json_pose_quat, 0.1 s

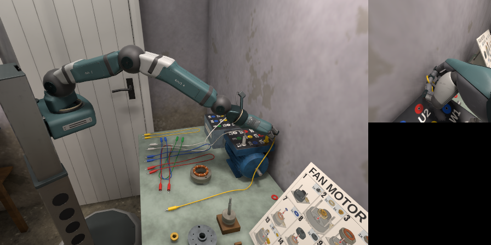R 605 -636 193, 72 -8 -69, -9 -100 3, 0, tips 19 37 105, 21 50 106, 6 44 70. Base. Camera -112 -967 657, 56 67 -49, 75 -66 -3
{"arm": {"position": [0.605, -0.636, 0.193], "rotation": [0.030, 0.918, -0.036, 0.394], "gripper": 0.000, "thumb": [0.019, 0.037, 0.105], "index": [0.021, 0.050, 0.106], "middle": [0.006, 0.044, 0.070]}, "base": [0.000, 0.000, 0.000]}

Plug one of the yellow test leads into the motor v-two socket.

{"arm": {"position": [0.606, -0.635, 0.175], "rotation": [0.026, 0.919, -0.038, 0.391], "thumb": [0.019, 0.045, 0.102], "index": [0.021, 0.042, 0.102], "middle": [0.006, 0.044, 0.069]}, "base": [0.000, 0.000, 0.001]}
